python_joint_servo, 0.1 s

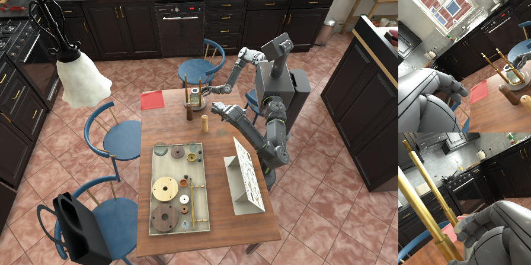R joints 26 65 -82 110 123 60 19, 475 -267 161, 78 56 -29, 61 -79 10, 25, tips 12 20 104, 17 58 105, 3 58 106, -11 59 103, -24 60 92. L joints 94 86 -57 119 128 -72 -19, 384 259 546, 13 -22 -97, -48 84 -26, 67, tips 13 1 105, 20 -79 105, 6 -79 105, -9 -34 55, -18 -33 50. Torso joints 814. Base. Camera 466 1079 1516, 2 -58 -81, -100 -2 0
right.servo_j([0.460, 1.135, -1.438, 1.920, 2.148, 1.055, 0.340])
right.gripper.move(0.025)
right.move_thumb(0.012, 0.020, 0.104)
right.move_index(0.017, 0.058, 0.105)
right.move_middle(0.003, 0.058, 0.106)
right.move_ring(-0.011, 0.059, 0.103)
right.move_little(-0.024, 0.060, 0.092)
left.servo_j([1.635, 1.502, -0.998, 2.070, 2.226, -1.262, -0.338])
left.gripper.move(0.067)
left.move_thumb(0.013, 0.001, 0.105)
left.move_index(0.020, -0.079, 0.105)
left.move_middle(0.006, -0.079, 0.105)
left.move_ring(-0.009, -0.034, 0.055)
left.move_little(-0.018, -0.033, 0.050)
torso.move(0.814)
base.move(0.000, 0.000, 0.000)

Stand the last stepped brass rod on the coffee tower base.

right.servo_j([0.461, 1.248, -1.441, 1.999, 2.058, 1.013, 0.351])
right.move_index(0.017, 0.058, 0.106)
right.move_ring(-0.011, 0.058, 0.103)
left.servo_j([1.635, 1.501, -0.998, 2.069, 2.225, -1.262, -0.339])
left.move_index(0.019, -0.079, 0.105)
